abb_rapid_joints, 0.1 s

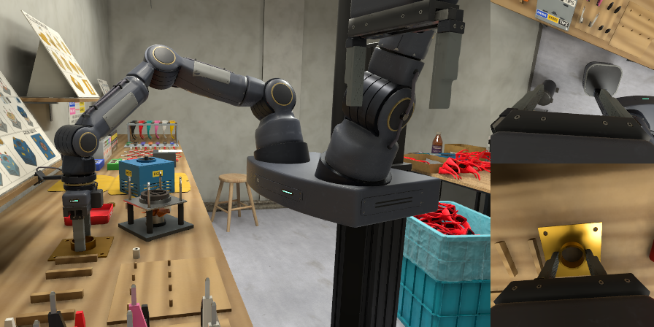R joints 3 74 17 62 -46 56 47, 606 -113 20, 0 0 -100, -27 -96 0, 51. L joints 4 -6 -25 102 -21 75 -24, 299 439 343, 0 0 -100, 0 -100 0, 110. Torso joints 583. Base. Camera 654 744 337, -46 -87 -17, -88 47 2
T_ROB_R: MoveAbsJ [3.2,73.5,17.2,61.7,-45.6,56.0,47.3], vmax, fine, tool0;
T_ROB_R: g_MoveTo 51.3;
T_ROB_L: MoveAbsJ [3.7,-6.3,-24.6,102.3,-21.0,74.5,-24.3], vmax, fine, tool0;
T_ROB_L: g_MoveTo 110.0;
Set_torso [582.9];
Set_base [0.0,0.0,0.0];

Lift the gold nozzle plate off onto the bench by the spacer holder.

T_ROB_R: MoveAbsJ [3.1,73.7,17.3,61.4,-45.6,56.2,47.2], vmax, fine, tool0;
T_ROB_R: g_MoveTo 39.3;
